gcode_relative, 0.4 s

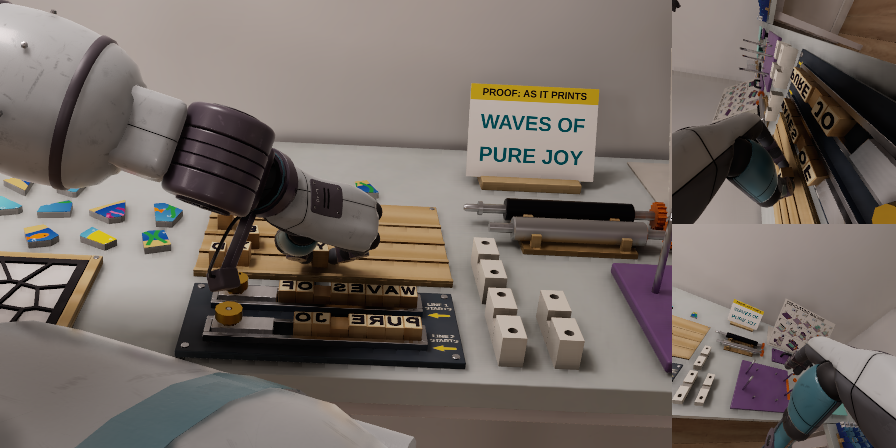R 774 -386 314, 0 0 -100, 100 0 0, 119, tips 21 -14 152, 30 130 154, 6 130 155. L 840 48 31, 61 35 -71, -50 86 0, 4, tips 21 -40 153, 24 -73 155, 9 -55 79. Camera 26 -273 502, 84 32 -45, 37 -93 5

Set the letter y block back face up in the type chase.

T2 G91 G1 X-0.2 Y0.1 Z-2.9 A0.5 B-0.2 C0.5 S0.0
